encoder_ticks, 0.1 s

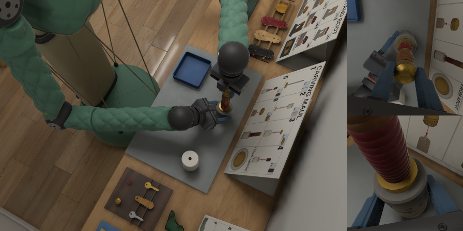R joints 1 13 -15 111 -137 60 -35, 690 -69 55, 52 64 -57, 78 -63 0, 59. L joints 51 16 -58 104 -126 113 147, 691 -68 231, 0 0 -100, 97 -22 0, 31. Torso joints 858. Camera 808 -527 1213, -23 29 -93, 89 45 -8
2059,2196,1876,3311,489,2736,1651,59,2623,2229,1383,3231,616,3335,3717,31,858

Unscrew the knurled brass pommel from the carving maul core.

2059,2196,1876,3310,489,2737,1652,49,2641,2236,1367,3232,636,3324,3729,0,857
